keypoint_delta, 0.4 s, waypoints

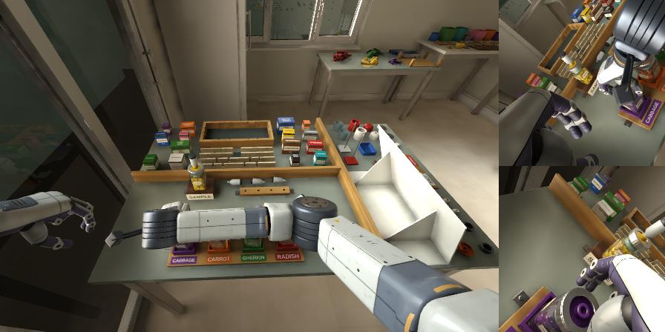R -221 572 286, 1 100 -1, -29 1 96, 68, tips 15 5 124, 24 88 125, 7 89 125, -10 41 62, -22 40 57. L -359 396 187, 0 100 0, -46 0 -89, 26, tips 15 -26 124, 23 -67 125, 6 -67 125, -10 -40 66, -21 -39 60. Base. Camera 699, 0 72 70, 100 0 0

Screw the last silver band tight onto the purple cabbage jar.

R501500499544501542454500462t500500500i500500500m500500500r500500503l500500502 L501500500497500496501500504t501500499i500500500m500500500r500500500l500500500 B500500500
